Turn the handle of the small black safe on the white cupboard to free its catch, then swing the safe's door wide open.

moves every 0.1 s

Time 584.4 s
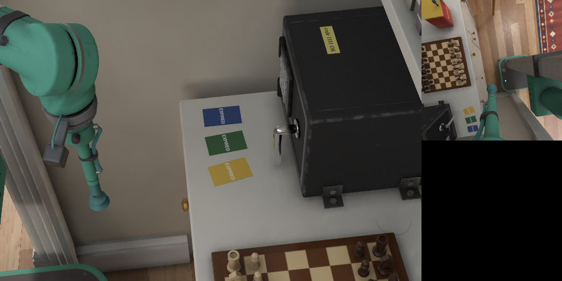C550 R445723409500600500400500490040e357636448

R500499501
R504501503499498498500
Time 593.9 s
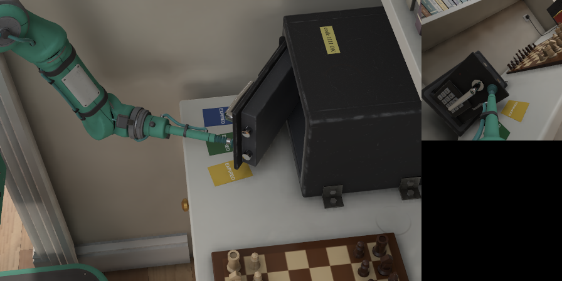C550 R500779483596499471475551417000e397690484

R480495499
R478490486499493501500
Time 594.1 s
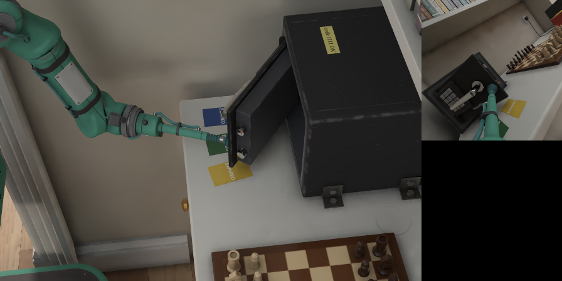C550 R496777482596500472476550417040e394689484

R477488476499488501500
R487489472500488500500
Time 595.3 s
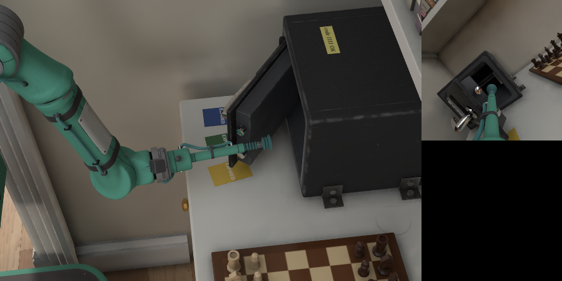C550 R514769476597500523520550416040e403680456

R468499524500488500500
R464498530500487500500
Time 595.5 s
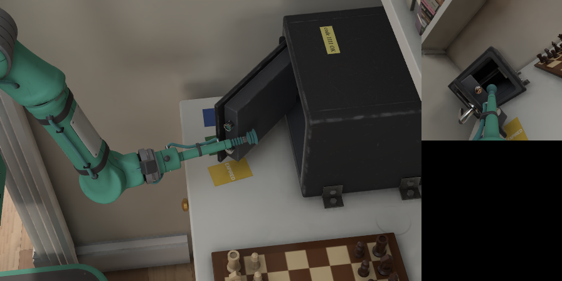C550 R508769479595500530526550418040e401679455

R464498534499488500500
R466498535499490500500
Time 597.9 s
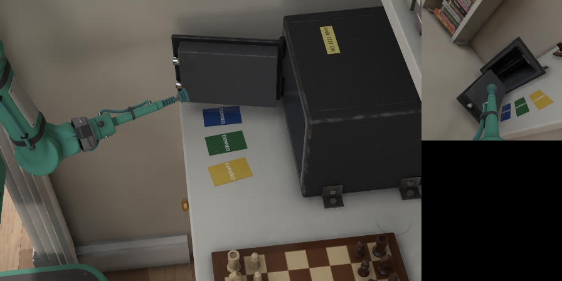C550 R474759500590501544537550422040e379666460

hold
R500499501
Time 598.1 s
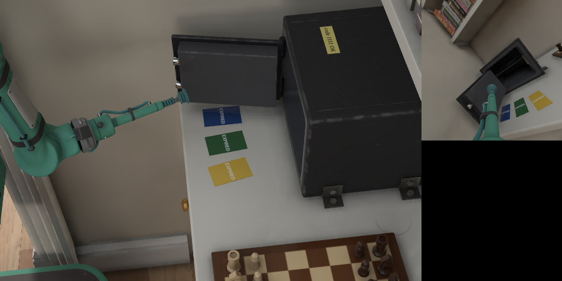C550 R474759499590500543537550422040e379666459

hold
hold
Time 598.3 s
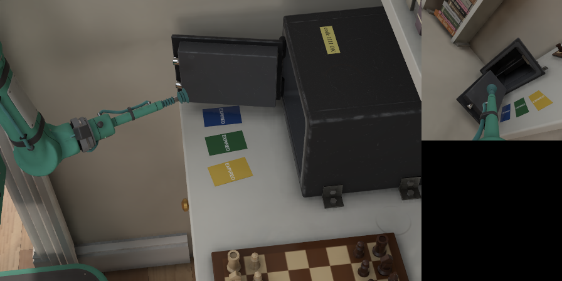C550 R474759499590500543537550422040e379666459

hold
hold
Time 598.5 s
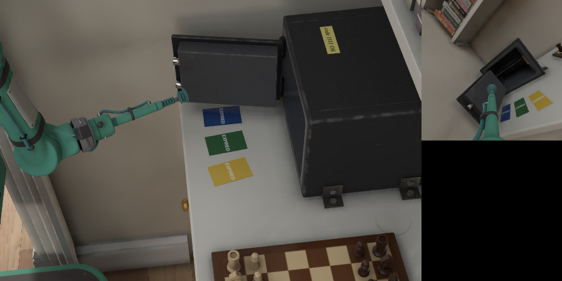C550 R474759499590500543537550422040e379666459

hold
hold
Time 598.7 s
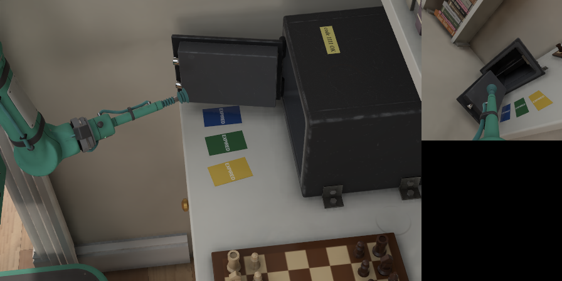C550 R474759499590500543537550422040e379666459

hold
hold
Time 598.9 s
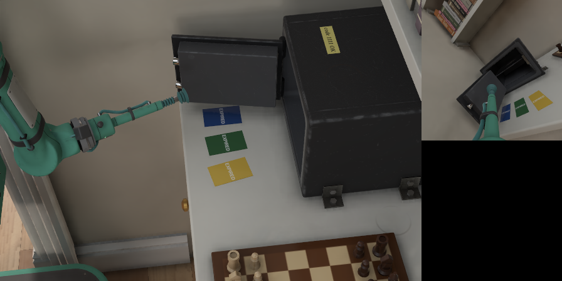C550 R474759499590500543537550422040e379666459

done
